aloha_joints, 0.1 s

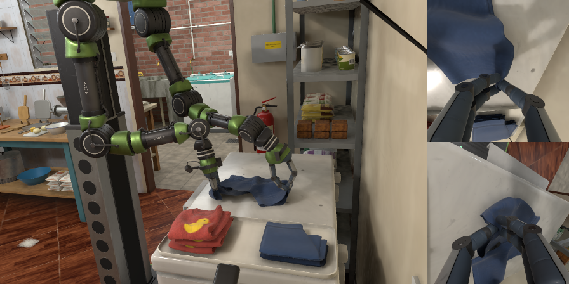R joints -20 -10 107 -14 -88 -90, 404 -69 71, -2 46 -89, -38 82 43, 0, tips 0 -6 146, 12 5 146, -12 5 146. L joints -27 22 64 -32 -41 -130, 654 -33 71, 21 -10 -97, 97 9 20, 0, tips 0 8 146, 12 -4 146, -12 -3 147. Torso joints 777. Base. Camera 791 -1122 598, -32 90 -30, 95 31 -9
[-0.480, 0.381, 1.121, -0.555, -0.720, -2.262, 0.00, 0.000, 0.008, 0.146, 0.012, -0.004, 0.146, -0.012, -0.003, 0.147, -0.347, -0.169, 1.871, -0.247, -1.541, -1.575, 0.00, 0.000, -0.006, 0.146, 0.012, 0.005, 0.146, -0.012, 0.005, 0.146, 0.777, 0.000, 0.000, 0.000]

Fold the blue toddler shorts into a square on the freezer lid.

[-0.508, 0.424, 1.000, -0.610, -0.650, -2.186, 0.00, 0.000, -0.009, 0.138, 0.012, 0.007, 0.141, -0.012, 0.010, 0.141, -0.301, -0.166, 1.817, -0.241, -1.512, -1.596, 0.00, 0.000, 0.010, 0.137, 0.012, -0.005, 0.141, -0.012, -0.007, 0.141, 0.777, 0.000, 0.000, 0.000]
